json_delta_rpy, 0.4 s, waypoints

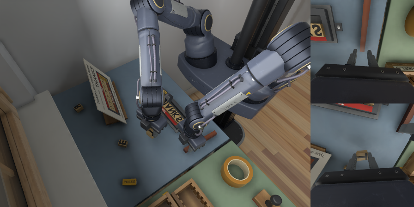R 517 -1 83, 1 0 -100, -13 99 0, 33. L 441 131 53, 0 0 -100, 19 98 0, 31. Base. Camera 791 314 849, -40 -43 -81, -74 67 1

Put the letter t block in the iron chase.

{"right": {"position": {"x": -59.3, "y": -43.5, "z": -0.4}, "rotation": {"roll": -0.2, "pitch": 0.4, "yaw": -35.9}, "grip": 0.21}, "left": {"position": {"x": 0.2, "y": 0.3, "z": -0.1}}}
